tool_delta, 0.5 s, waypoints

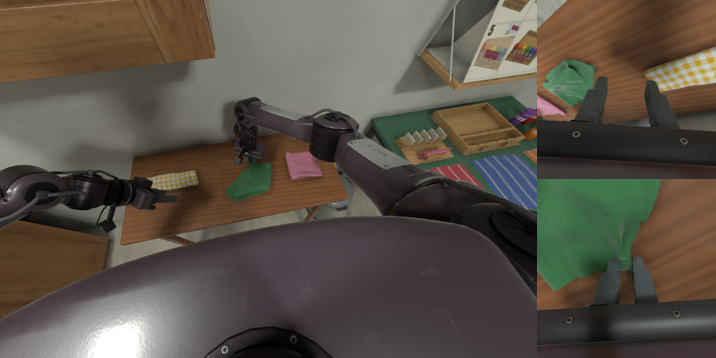R -73 684 429, 2 100 1, -96 1 28, 13. L -329 547 214, 32 90 30, -87 16 47, 40. Base. Head -12 63. Camera 1457, 0 89 45, 100 0 0

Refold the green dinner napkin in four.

R500495502500500500494 L500500500 B500500500
